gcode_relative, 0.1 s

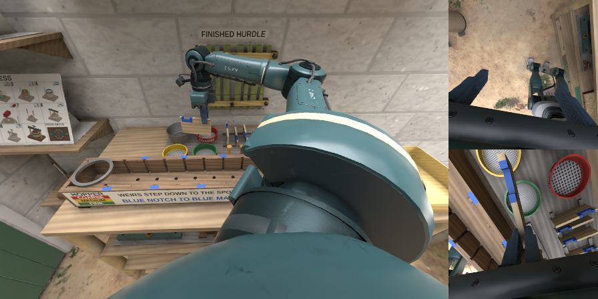R 411 -495 215, -1 -1 -100, 34 -94 1, 7. L 348 315 467, 0 0 -100, 0 -100 0, 110. Base. Head -59 42. Camera 72 -72 545, 38 -64 -67, -86 -51 0

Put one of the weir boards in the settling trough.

T1 G91 G1 X16.9 Y22.6 Z-0.3 A0.2 B-0.1 C8.6 S0.3
